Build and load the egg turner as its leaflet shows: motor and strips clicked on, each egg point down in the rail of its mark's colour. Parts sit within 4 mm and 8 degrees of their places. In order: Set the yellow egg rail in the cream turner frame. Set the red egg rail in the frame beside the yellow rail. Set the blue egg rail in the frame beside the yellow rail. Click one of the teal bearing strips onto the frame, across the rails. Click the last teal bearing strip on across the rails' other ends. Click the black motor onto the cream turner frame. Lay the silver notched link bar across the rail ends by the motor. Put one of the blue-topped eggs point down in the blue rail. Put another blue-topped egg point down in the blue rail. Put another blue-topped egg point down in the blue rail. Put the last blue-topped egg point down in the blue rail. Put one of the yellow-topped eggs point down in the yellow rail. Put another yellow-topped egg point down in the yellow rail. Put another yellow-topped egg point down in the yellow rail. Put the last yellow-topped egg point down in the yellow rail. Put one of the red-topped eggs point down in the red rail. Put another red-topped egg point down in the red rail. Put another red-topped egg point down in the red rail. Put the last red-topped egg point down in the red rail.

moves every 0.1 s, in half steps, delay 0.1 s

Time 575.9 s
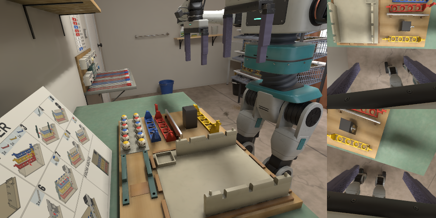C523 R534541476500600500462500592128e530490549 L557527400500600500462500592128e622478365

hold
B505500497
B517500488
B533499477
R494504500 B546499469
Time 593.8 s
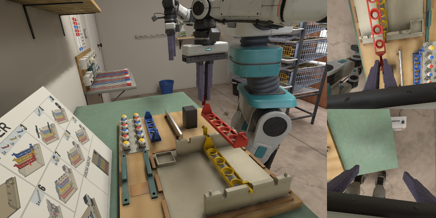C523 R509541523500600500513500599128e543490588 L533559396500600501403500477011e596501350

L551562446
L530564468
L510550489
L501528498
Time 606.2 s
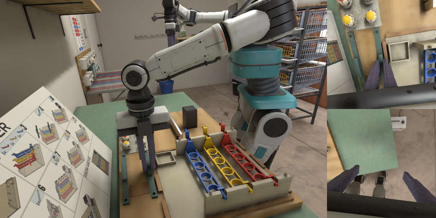C523 R509541523500600500513500599128e543491588 L483592360500600500598500521011e554501360

hold
L501480498
L503454497500502500500
L519432490500508500500
L536422481500518500500
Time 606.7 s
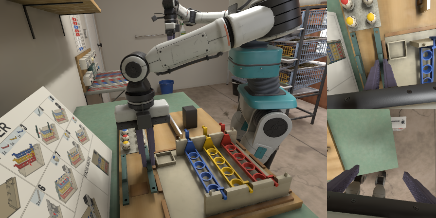C523 R509541523500600500513500599128e543491588 L484583359500600500598501518011e558498357

L555432471501532498500
L568450463501546498500
L576468459501558498500
L578480458501566498500
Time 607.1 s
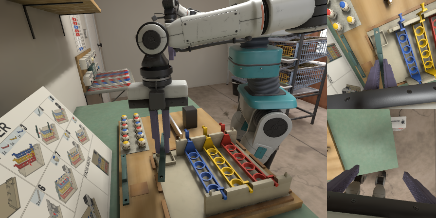C523 R509541523500600500513500599128e543491588 L498571351499600500599501485011e574497352

L576488459501570498500
L573490460500572500500
L576490459500574500500
L576490459500574500500
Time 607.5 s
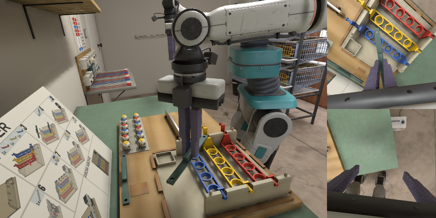C523 R509541523500600500513500599128e543491588 L515569342499600500577501436011e590498349

Re500498500 L577492457501570498500e569510503
L579496456501568498500e566516506
L581504456500560500500
L576512459498550499500
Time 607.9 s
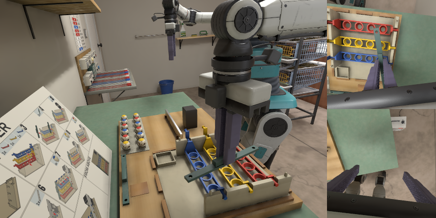C523 R509541523500600500513500599128e543490588 L532568332499600500536501407011e606500351

L552524472499532497500
L524532487501514498500
L508522496
hold
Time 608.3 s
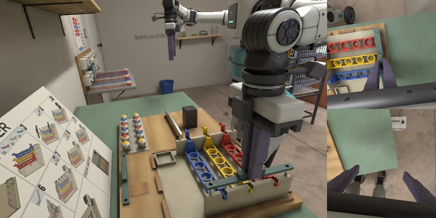C523 R509541523500600500513500599128e543490588 L540573328500600500522500402011e611500352

L500500500
hold
hold
L500506500
L500512500499500502500
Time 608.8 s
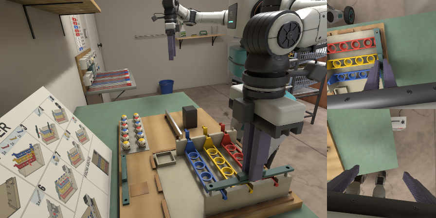C523 R509541523500600500513500599128e543490588 L540574328500600500522500402011e611500352

L500514500
L500516500
L500518500
L500520500
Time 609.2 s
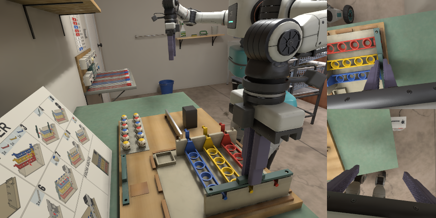C523 R509541523500600500513500599128e543490588 L540577328499600500522500402011e611500352

L500522500
L500528500e500506500
L500530500e500508500
Le504506501
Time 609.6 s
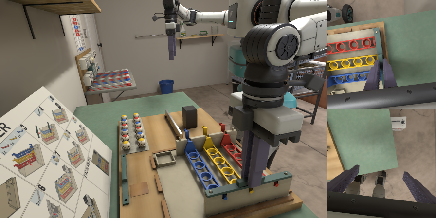C523 R510541523500600500513500599128e543491588 L539578328499600499522499402011e610500351

hold
hold
L500518500
L502508501
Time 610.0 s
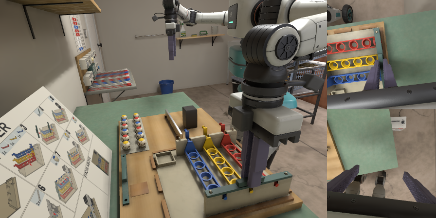C523 R510541523500600500513500599128e543491588 L539578328499600499522499402011e610500351

L500502500
L500498500
L500496500
hold
hold
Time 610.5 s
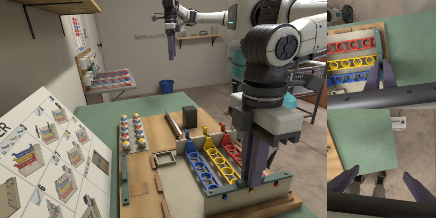C523 R509541523500600500513500599128e543491588 L539578328499600500522500402011e611500352

L500500500500500500500
hold
hold
hold
L500500500500500500512
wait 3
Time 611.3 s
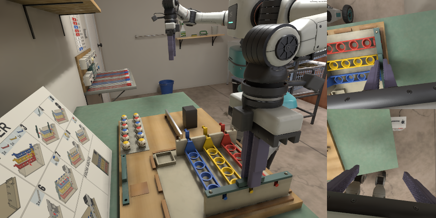C523 R509541523500600500513500599128e543491588 L539578328499600499522500402017e611500352

hold
hold
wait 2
L495478502
L483458507502500501540
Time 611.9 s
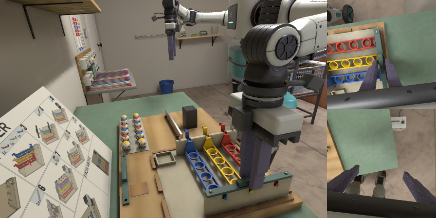C523 R509541523500600500513500599128e543491588 L539576328499600500522500402023e611500352

L448466520502500501540
L415484532501500498540
L398500538499500497540
L396510538500500500540
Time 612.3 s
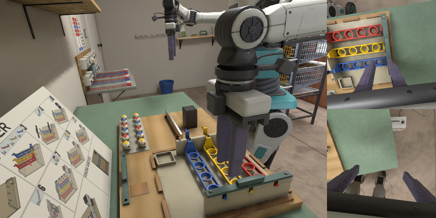C523 R509541523500600500513500599128e543491588 L523571335500600500522500402057e596498349

L398514538
L396514538
L396514538
L396514538
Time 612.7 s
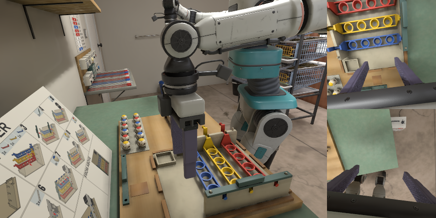C523 R509541523500600500513500599128e543491588 L500574343500600501522501402075e574498351

L398514538e398500532
L398516538e396500542
L398518536497500501500e397504553
L403520534e402508563
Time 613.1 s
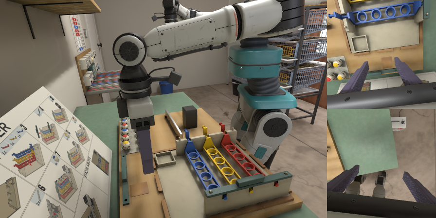C523 R509541523500600500513500599128e543491588 L478578351501600501522501402075e551498361

L425520527e423514558
L449518518
L476514507
hold
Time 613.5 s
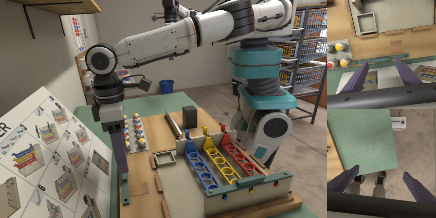C523 R509541523500600500513500599128e543491588 L466582356501600500522500402075e538501372

hold
hold
hold
L500520500
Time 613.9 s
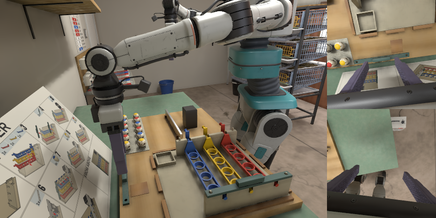C523 R509541523500600500513500599128e543491588 L466582356500600500522500402075e538501371

L500542500
L500550500
L500544500
L500526500
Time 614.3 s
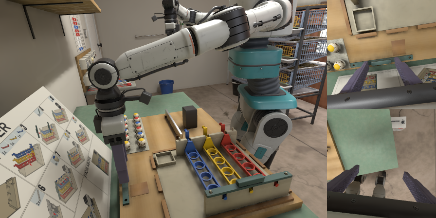C523 R509541523500600500513500599128e543491588 L466592356500600500522500402075e537506373

hold
L500500500
L500500500500500500460
L500500500500500500460
L500500500500500500460
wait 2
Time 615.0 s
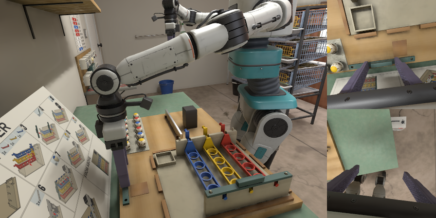C523 R509541523500600500513500599128e543491588 L466592356500600500522500402069e537506373

L500500500500500500460
L500500500500500500490
L500500500500500500490
L500500500500500500490
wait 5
L502478501
L506454502500502500500
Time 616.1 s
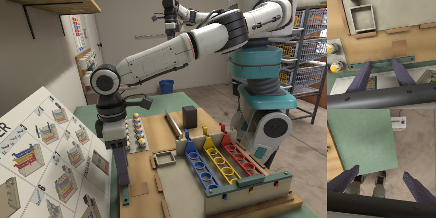C523 R509541523500600500513500599128e543491588 L466592356500600500522500402059e537505373

L519430507500508500500
L537420515500518500500
L558430522501532498500
L575448528503546499500
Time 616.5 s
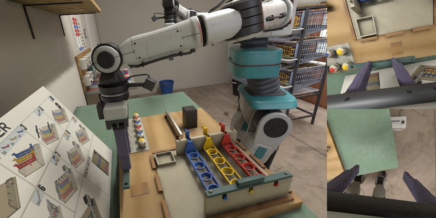C523 R509541523500600500513500599128e543491588 L474575359499600499508499400059e549498363

L584466534503558499500
L585480534501568496500
L585488534501572496500
L584492534503574497500
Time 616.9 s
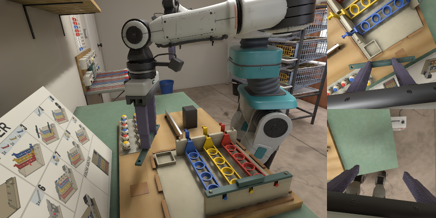C523 R509541523500600500513500599128e543491588 L492570366499600499461499408059e566497354

L584492534503574499500
L584494532501574498500
L586494532501572498500
L587498535501568496500e568508494
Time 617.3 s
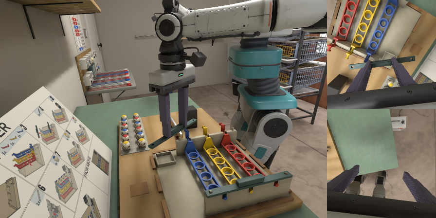C523 R509541523500600500513500599128e543491588 L510568373499600500418499442059e583498350

L589506536501562496500e568512499
L584514534501552496500e564512499
L558524522503532499500
L528534510503514499500
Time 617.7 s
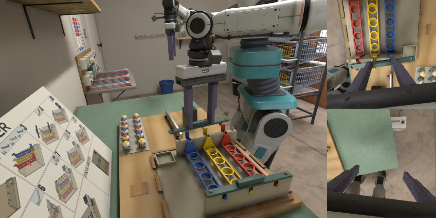C523 R509541523500600500513500599128e543491588 L526570379499600500403499474059e596500349

L509524503
hold
hold
L500506500
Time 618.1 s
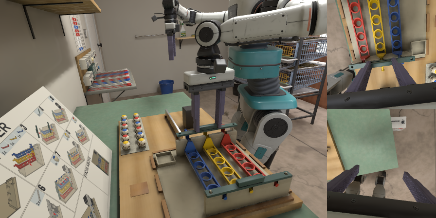C523 R509541523500600500513500599128e543491588 L528574380500600501403500478059e597500349

L498514499
L498516499
L500518500
L500520500
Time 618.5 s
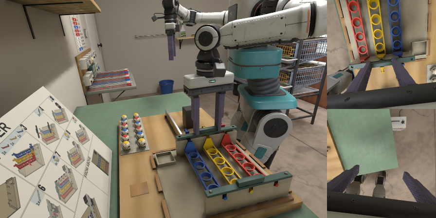C523 R509541523500600500513500599128e543491588 L528577380500600501403500477059e596499349

L500520500
L500524500
L500530500
hold
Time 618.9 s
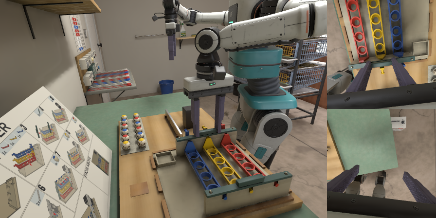C523 R510541523500600500513500599128e543491588 L528578380500600500403500477059e595499349

hold
hold
L500518500
L500508500
L500502500
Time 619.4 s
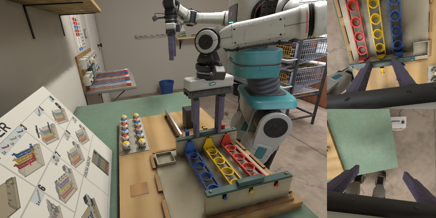C523 R510541523500600500513500599128e543491588 L528578380500600500403500477059e596499349

L500498500
L500496500
hold
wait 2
L500498500500500500510
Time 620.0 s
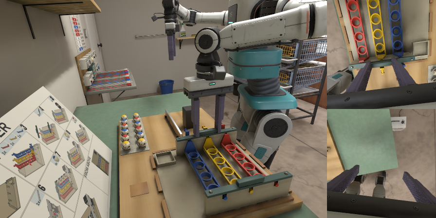C523 R509541523500600500513500599128e543491588 L528578380500600500403500477059e596499349

hold
hold
hold
hold
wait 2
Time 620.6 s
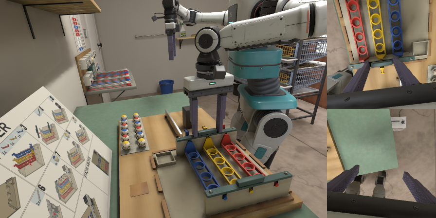C523 R509541523500600500513500599128e543491588 L528577380500600501403500477069e596499349

hold
L499478508
L497458520500500500497
L489458555500502500500
L483470590
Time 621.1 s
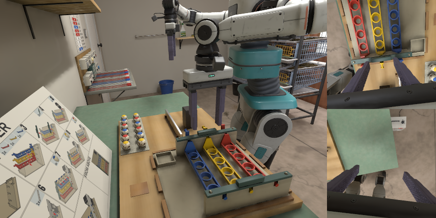C523 R509541523500600500513500599128e543491588 L527571386499600501402499478066e593499349

L481482608501502498500
L480490612501502498500
L480496612500502500500
Re500502500 L482502606500502500500e393488532
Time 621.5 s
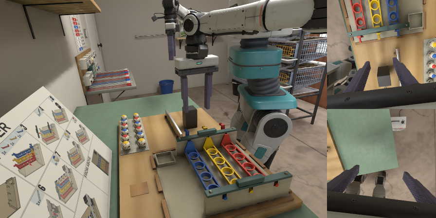C523 R509541523500600500513500599128e543491588 L522568410500600500402500479066e571497352

L485508584e414488533
L488510557
L494508528
hold
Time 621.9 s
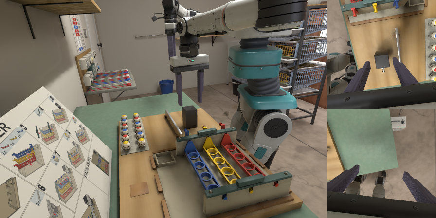C523 R509541523500600500513500599128e543491588 L520570423500600499402500480066e557496358

hold
hold
L498524499
L499546497
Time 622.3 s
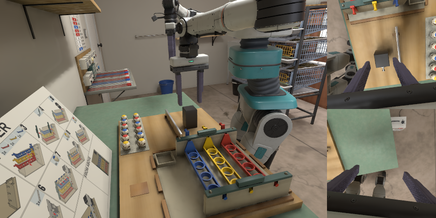C523 R509541523500600500513500599128e543491588 L520572423500600500402500480066e557496358

L499552497
L500546500
L500528500
hold
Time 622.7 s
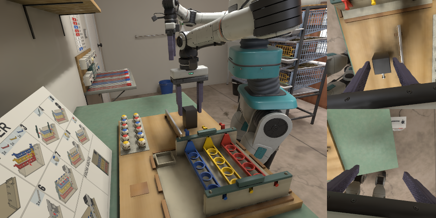C523 R509541523500600500513500599128e543491588 L520581423500600500402500480066e556499358

L500500500
L500500500500500500460
L500500500500500500460
L500500500500500500460
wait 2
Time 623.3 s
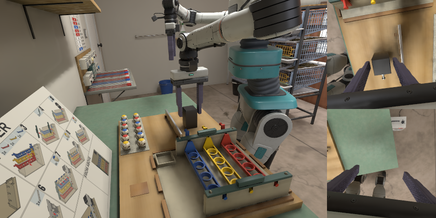C523 R509541523500600500513500599128e543491588 L520581423500600500402500480046e556499358

L500500500500500500460
L500500500500500500490
L500500500500500500490
L500500500500500500490
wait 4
L499476497
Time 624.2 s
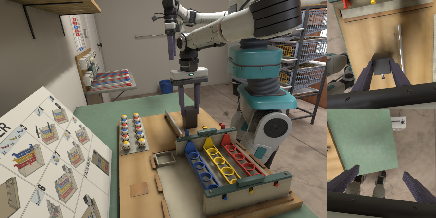C523 R509541523500600500513500599128e543491588 L520581423500600500402500480045e556499358

L497452490
L485436469
L473430444
L463438423
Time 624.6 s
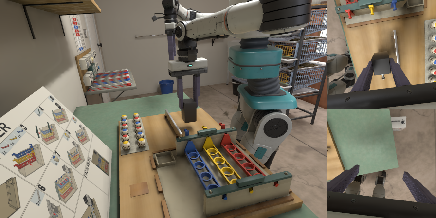C523 R509541523500600500513500599128e543491588 L517568416500600500402500480045e562496356

L460454414
L458466409498498499500
L455470406
L454474403499498502500
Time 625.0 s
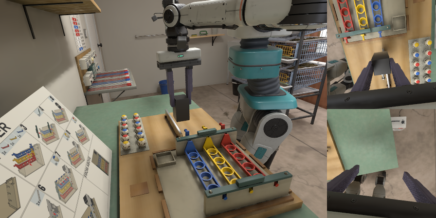C523 R509541523500600500513500599128e543491588 L507560396501600501402501479045e568496353

L454480403
L455496404
L458518409497498501500
L466552429
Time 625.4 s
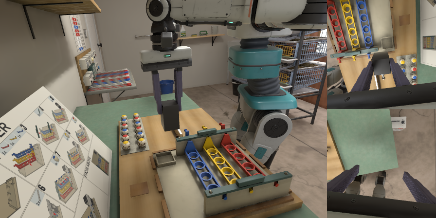C523 R509541523500600500513500599128e543491588 L497559376500600501402501478045e569496353

L479576452
Re501500498 L488574474e492502504
L496556492
L497528501
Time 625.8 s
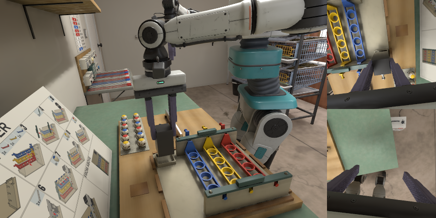C523 R509541523500600500513500599128e543491588 L494574369500600500403500478045e567497353

hold
hold
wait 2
L501504503
L501510503
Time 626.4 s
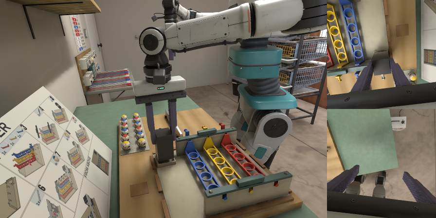C523 R509541523500600500513500599128e543491588 L494575369500600500403500478045e567497353

L502516501
L500518500
L500520500
L500522500
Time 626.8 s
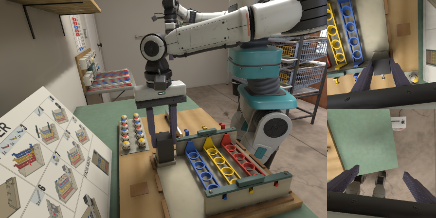C523 R509541523500600500513500599128e543491588 L494580369500600500403500478045e567498354

L500520500
L501528498
L501530498
hold
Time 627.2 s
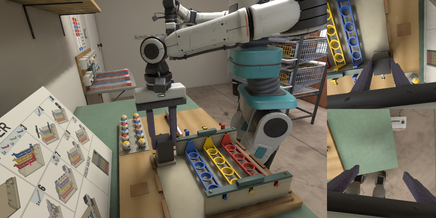C523 R510541523500600500513500599128e543491588 L494580369500600500403500478045e566498354

hold
L502516501
L503506499
L502500501
L502496501
